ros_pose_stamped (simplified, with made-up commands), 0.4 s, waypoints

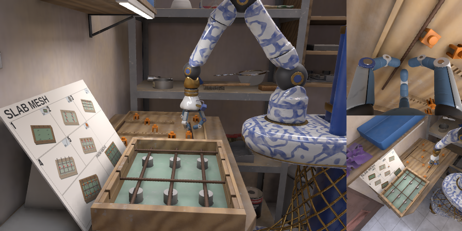R 431 -79 25, 0 0 -100, 100 6 0, 20, tips 0 -18 133, 16 9 133, -15 9 132. Base. Camera 448 1049 390, 5 -96 -26, -100 -5 1
pose: {position: {x: 0.4310, y: -0.0786, z: 0.0246}, orientation: {x: 0.685, y: 0.728, z: -0.001, w: 0.000}}
gripper: {position: 0.0201}
thumb: {thumb_x: 0.0000, thumb_y: -0.0182, thumb_z: 0.1327}
index: {index_x: 0.0157, index_y: 0.0091, index_z: 0.1325}
middle: {middle_x: -0.0155, middle_y: 0.0088, middle_z: 0.1321}
base: {forward: 0.0000, left: 0.0000, turn_left: 0.000}

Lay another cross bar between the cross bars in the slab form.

pose: {position: {x: 0.4311, y: -0.0786, z: 0.0047}, orientation: {x: 0.682, y: 0.731, z: 0.000, w: 0.001}}
gripper: {position: 0.0202}
thumb: {thumb_x: 0.0000, thumb_y: -0.0182, thumb_z: 0.1320}
index: {index_x: 0.0159, index_y: 0.0095, index_z: 0.1327}
middle: {middle_x: -0.0166, middle_y: 0.0094, middle_z: 0.1327}
base: {forward: 0.0000, left: -0.0004, turn_left: 0.000}
